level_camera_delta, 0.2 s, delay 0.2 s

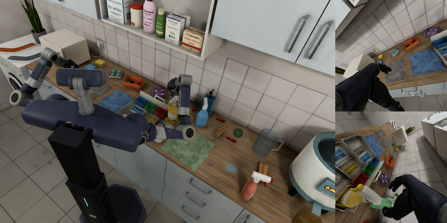R 112 908 1130, 28 90 33, -76 -1 66, 51, tips 15 14 125, 23 79 126, 6 79 125, -10 40 66, -21 40 59. L -578 855 1182, 0 100 0, -26 0 -96, 96, tips 15 12 123, 24 -105 124, 6 -106 125, -10 -40 66, -21 -38 60. Base. Camera 1197, 5 70 72, 100 -7 0

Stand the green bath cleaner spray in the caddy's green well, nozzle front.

R534481606509534489501t500500500i500500500m500500500r500500500l500499501 L500500501t500500500i500500500m500500500r500500500l500500500 B500500500
